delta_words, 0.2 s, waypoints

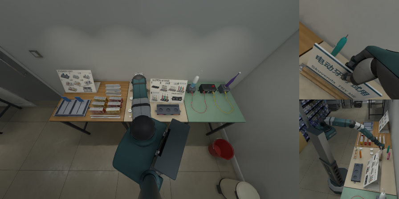R -136 959 845, -9 100 1, 0 -1 100, 0, tips 15 39 125, 23 55 126, 7 54 125. Base. Head -64 57. Camera 1098, 0 84 54, 100 0 0

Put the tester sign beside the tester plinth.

R up 18 near 1 tipaway 0 close 1t501511496i499494498m499495497 B500500500
